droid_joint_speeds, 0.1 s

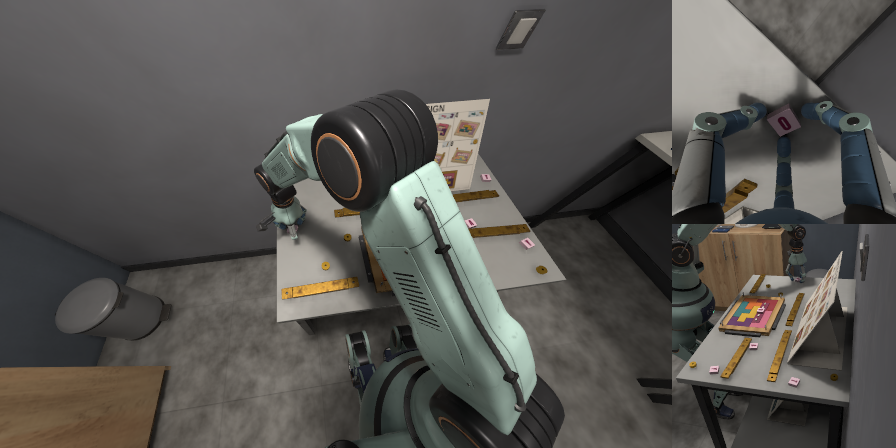R joints -31 38 90 -8 42 26, 446 291 16, 1 1 -100, 98 18 1, 47, tips 0 -32 147, 27 16 146, -28 16 146. Torso joints 203. Base. Camera 45 200 656, 52 -7 -85, -14 -99 0

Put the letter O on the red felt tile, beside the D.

[0.00, 0.00, 0.00, 0.00, 0.00, 0.00, 0.78, 0.000, 0.118, 0.000, -0.100, -0.061, 0.001, 0.101, -0.060, 0.001, 0.000, 0.000, 0.000, 0.00]
